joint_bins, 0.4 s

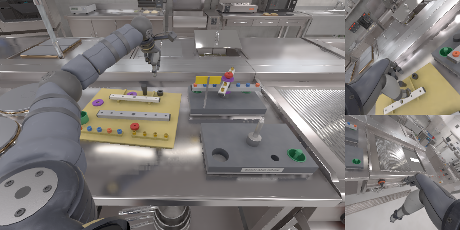R joints 125 69 -79 108 -88 98 -140, 458 -329 350, 0 0 -100, 100 0 0, 96, tips 15 -12 123, 21 106 124, 4 106 125, -13 107 122, -28 104 102. L joints 85 68 -65 71 61 -77 34, 600 583 172, 0 0 -100, -83 -55 0, 31, tips 15 -15 124, 15 -78 125, 6 -43 74, -10 -40 66, -21 -39 59. Torso joints 678. Base. Head 41 39. Camera 114 57 500, 58 51 -64, 66 -75 0

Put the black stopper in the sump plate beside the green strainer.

128 128 128 128 128 128 128 255 128 128 128 128 128 128 128 128 128 128 128 128 128 128 128 110 125 130 79 130 160 109 83 128 128 128 128 128 128 128 128 128 128 128 128 128 128 128 128 128 128 128 128 128
